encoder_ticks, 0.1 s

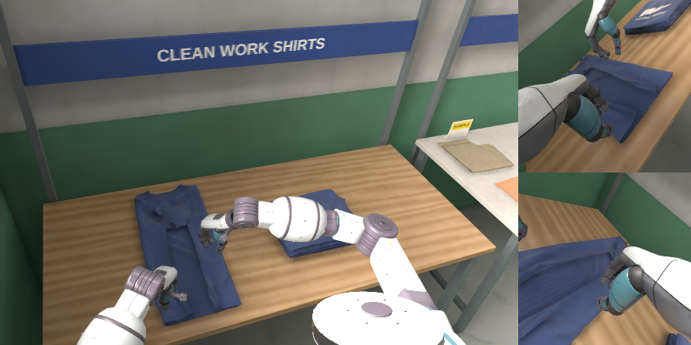R joints 119 25 -76 98 59 -76 46, 811 89 108, 0 0 -100, 90 43 0, 29, tips 21 33 153, 30 83 154, 6 83 154. L joints 88 70 -42 123 74 -71 19, 669 293 93, 0 0 -100, -88 48 -1, 29, tips 21 -33 154, 30 -83 155, 6 -83 155. Torso joints 281. Base. Camera -146 466 1262, 69 -38 -62, -43 -90 8
3402,2329,1186,3158,2715,1186,2577,29,21,33,153,30,83,154,6,83,154,3044,2846,1573,3446,2892,1245,2261,29,21,-33,154,30,-83,155,6,-83,155,281,0,0,2048

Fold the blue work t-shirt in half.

3400,2343,1171,3248,2672,1115,2718,30,21,33,153,30,83,154,6,83,154,3038,2846,1568,3459,2848,1239,2326,30,21,-33,154,30,-83,155,6,-83,155,281,0,0,2048
